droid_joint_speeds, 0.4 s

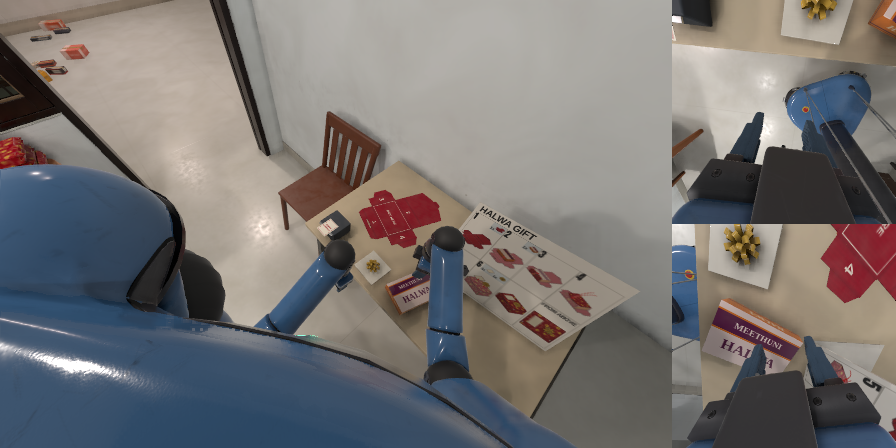R joints -15 11 96 1 -101 -73, 506 -93 105, 9 5 -99, 100 -2 9, 56. L joints -20 -13 124 -6 -110 -13, 342 146 113, 6 9 -99, -50 -86 -10, 56. Torso joints 733. Base. Camera 94 29 866, 49 23 -84, 42 -91 0

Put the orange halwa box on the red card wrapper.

[0.22, -0.01, -0.08, 0.07, 0.09, -0.93, 0.40, -0.59, 0.18, -0.22, -0.06, 0.01, 0.32, 0.40, 0.000, 0.000, 0.000, 0.000]
